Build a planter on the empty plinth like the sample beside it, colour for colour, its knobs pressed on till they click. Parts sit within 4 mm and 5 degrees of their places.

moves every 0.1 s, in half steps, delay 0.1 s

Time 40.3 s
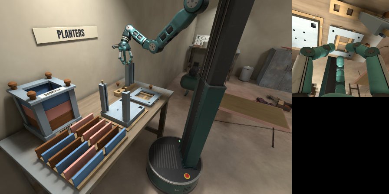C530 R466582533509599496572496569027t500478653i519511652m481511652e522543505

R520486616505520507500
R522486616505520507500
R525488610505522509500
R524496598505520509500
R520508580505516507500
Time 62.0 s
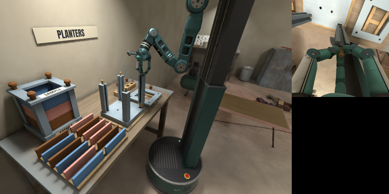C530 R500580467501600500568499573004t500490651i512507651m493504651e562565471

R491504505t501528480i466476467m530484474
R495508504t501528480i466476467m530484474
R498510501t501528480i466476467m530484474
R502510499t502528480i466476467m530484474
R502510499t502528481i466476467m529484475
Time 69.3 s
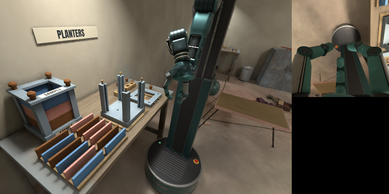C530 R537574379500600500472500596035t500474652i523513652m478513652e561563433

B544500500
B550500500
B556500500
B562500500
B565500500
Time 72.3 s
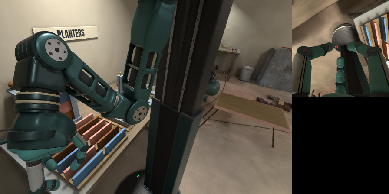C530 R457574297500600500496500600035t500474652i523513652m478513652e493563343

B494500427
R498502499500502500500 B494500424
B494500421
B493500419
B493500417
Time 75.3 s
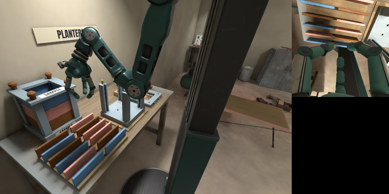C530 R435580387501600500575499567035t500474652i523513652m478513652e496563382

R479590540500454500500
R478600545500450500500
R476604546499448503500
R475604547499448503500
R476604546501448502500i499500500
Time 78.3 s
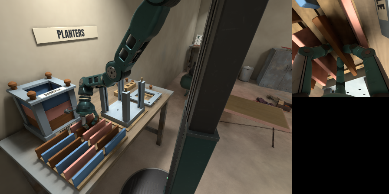C530 R423642409500600500499500600025t500476652i512507652m479512653e473552398

Rt500502500i487492494m501499500
Rt500503500m502499500
Rt500504500m504498499
hold
Rt500505499m506497498
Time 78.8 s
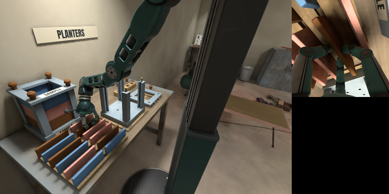C530 R423642409500600500499500600024t500476653i510506652m479512653e473552398

Rt500505497m506496497
hold
hold
R499480498
R500458500500502500500
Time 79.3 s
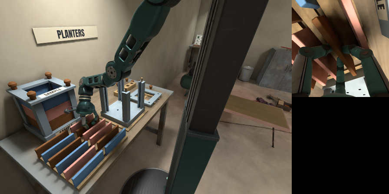C530 R423642409500600500499500600023t500476652i511506652m479512653e473552398

R509436507500516500500
R520420514500532500500
R534412522500550500500
R542410528499564498500
R546410531499570498500
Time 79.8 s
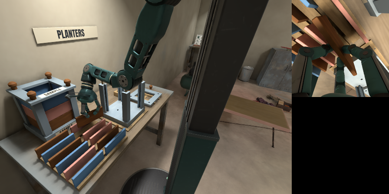C530 R429622413500600500528500596023t500476652i511506652m479512652e486559393

R546412531499570498500
R545414529499570498500
R543414530499570498500
R545414534499572498500
R548416534499570498500
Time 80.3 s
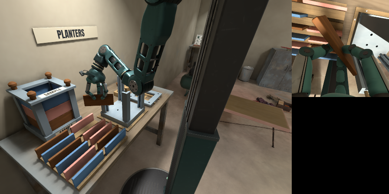C530 R441598421500600499581501558023t500476652i511506652m479512652e499563389

R549418536499568498500
R549424541501566497500
R544444544502552499500
R538468545502534499500
R530486543502516499500
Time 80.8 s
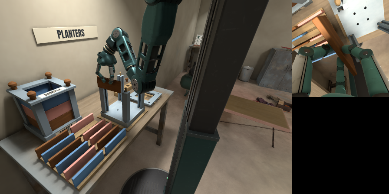C530 R454579432499600499600501505023t500476652i511506652m479512652e501563391

R520496534
R511500519502500499500
R504500507
hold
hold
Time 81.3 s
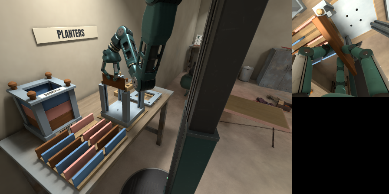C530 R458578438500600500600500501023t500476652i511506652m479512652e502562395

hold
R498502501502500499500
R498504501503498498500
R497508499
R499510498
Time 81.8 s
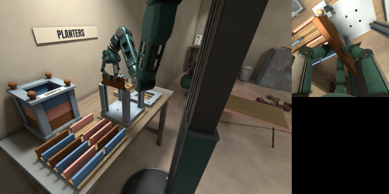C530 R458579438501600501600499502023t500476652i511506652m479512652e501562394

R500510500
R500510500
R500512500
R500510500
hold
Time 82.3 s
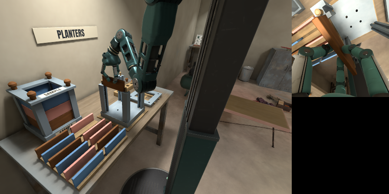C530 R458582438501600501600499502023t500477652i511506652m480512652e502563393

hold
hold
R500520500
R499544498
R501564497
R501576497
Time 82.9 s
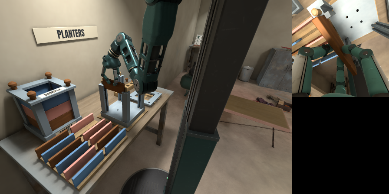C530 R458587438501600501600499502023t500477652i511506652m480512652e504563390

R500584500
R500586500
R500588500
R500586500
R499584498
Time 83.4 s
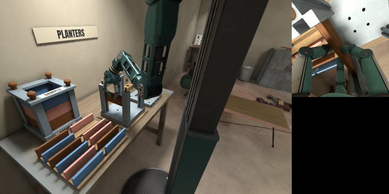C530 R458610438501600501600499502023t500477652i511506652m480512652e508565383

R499580498
R500566500
R500550500
R500534500
R500522500
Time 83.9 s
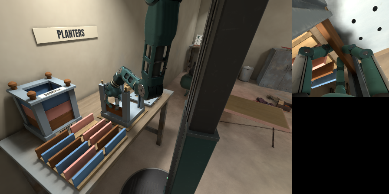C530 R458630438501600501600499502023t500477652i511506652m480512652e509565382

R500510500
hold
hold
Rt500500501i494496497m500500501
R499502498t500501500i499500500m500500501
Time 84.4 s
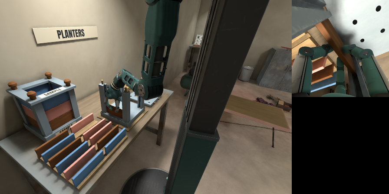C530 R458633438501600502600499502023t500477652i511506652m480512652e509565382

R497502495t500499500i501500500m499500500
R495500491t500498499i501501499m499501499
R496480493t500497499i501501499m498501499
R498456497t500497500m497501500
R501430497t500499500m499500500
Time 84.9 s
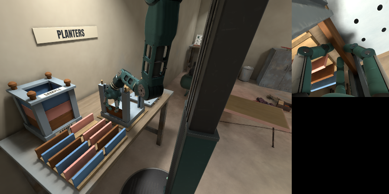C530 R457631437501600502600499502028t500475652i515509653m478513652e509565381

R501412497t500502500m501499500
R497408495501492497500t500502500i505503500
R491416489502480496500i508505500
R482446478504458495500t500500501
R477480465508438493500
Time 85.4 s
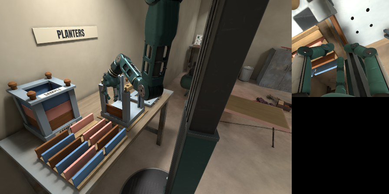C530 R456609436502600503600498509030t500476652i517510652m478512652e509565382

R477500460510430494500
R480506458510430494500t500499500
R482510457511428496500m499500500
R481512460512428497500
R482514462512430497500
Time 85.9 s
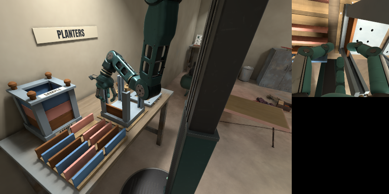C530 R450608425502599515574489566034t500475653i522513652m479512652e507565382

R482516462515432498500
R481518460516430500500
R481518460516430500500
R481518460517430502500
R479520461517430502500
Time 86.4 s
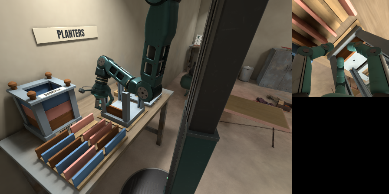C530 R445612415489596527517475595035t500474653i522513652m478513652e508565379

R479520461519430500500
R479520464519432500500
R480520463516432500500
R479520461518430499500
R478518462519430496500
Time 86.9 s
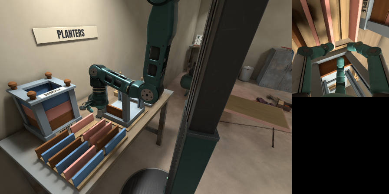C530 R439617404469590529456459580035t500474653i522513652m478513652e510565377

R477516465518430494500
R476516463518430494500
R476514463517430493500
R476512463517432490500
R475510461518432487500
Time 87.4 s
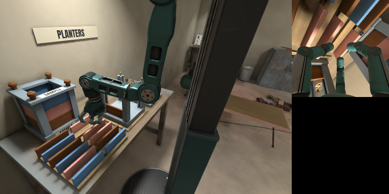C530 R432622394457588519416453527035t500474653i522513652m478513652e507565377

R474510460517430485500
R473508462516432484500
R472506461515432482500
R472504461514432480500
R470506462514432480500
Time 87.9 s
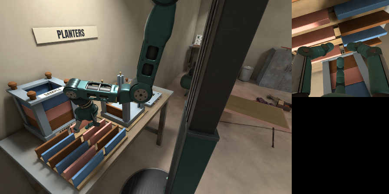C530 R425625383462592506414466462035t500474653i522513652m478513652e498564375

R469506460511432480500
R470506462510434478500
R470508462512434477500
R471510463512432477500
R471512463510432478500
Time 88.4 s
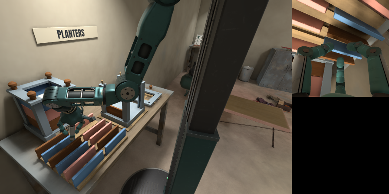C530 R417627372481598498450489414035t500474653i522513652m478513652e484560370

R475514469507440480500
R479518475506450483500
R488524484503468489500
R495528491501484495500
R499520498
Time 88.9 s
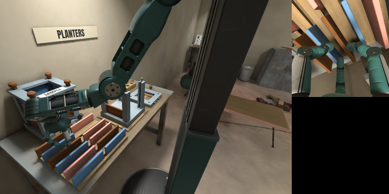C530 R412632364500600500498500400035t500474653i522513652m478513652e472554364

hold
hold
hold
R498516501500498500500
R498532501
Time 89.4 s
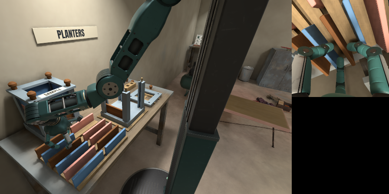C530 R412634364500600500500500400035t500474653i522513652m478513652e471553364

R500534500
R502530499
R505520497
R507510496
hold
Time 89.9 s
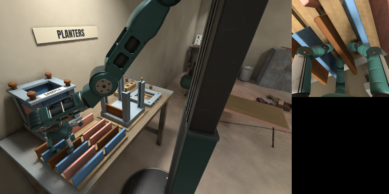C530 R412642364501600500502500400035t500474653i522513652m478513652e466550362

hold
hold
hold
Rt500502500i490494500m502499500
Ri489494499
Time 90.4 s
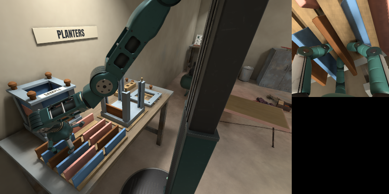C530 R413642364500600500501500400035t500474653i522513652m478513652e467550362

Ri488493498
Ri487492495
Ri486492494
Rt500501500i486492493
Rt500502500m502499500
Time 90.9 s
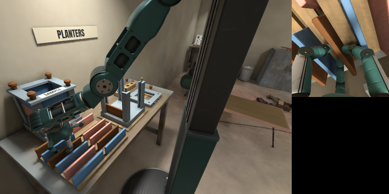C530 R413642364500600500501500400024t500476653i511506652m479512653e467550362

Rt500503499m503498500
Rt500504499m504498500
Rt500504498m505497499
hold
hold
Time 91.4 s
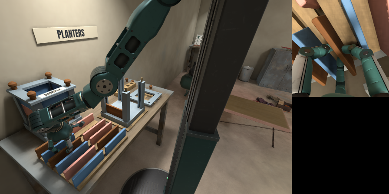C530 R413642364500600500501500400024t500476653i510506652m479512653e467550362

hold
hold
hold
R500480500
R503458501500502500500
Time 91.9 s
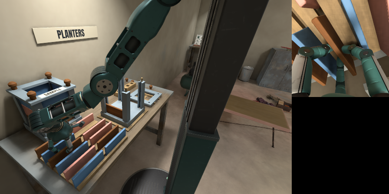C530 R413642364500600500501500400023t500476652i510506652m479512653e467551362

R513438499497506499500
R527424503495512499500
R541422529496512498500
R549428559498510497500
R550436582
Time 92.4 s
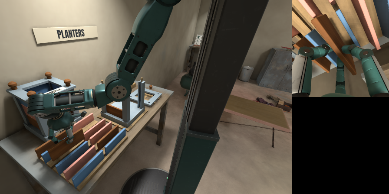C530 R418625366501600497494497400023t500476652i510506652m479512654e479558367

R548442593501502497500
R544446599
R543448600502498499500
R543452600503496501500
R543452600503496501500
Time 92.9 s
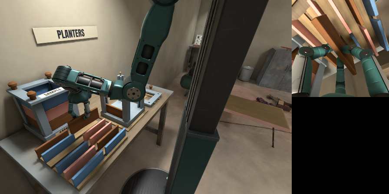C530 R431609391502600497492497400023t500476652i510506652m479512654e493563376

R541452601502496499500
R541452601502496499500
R541452601502496499500
R539454602502494499500
R539454602503494501500
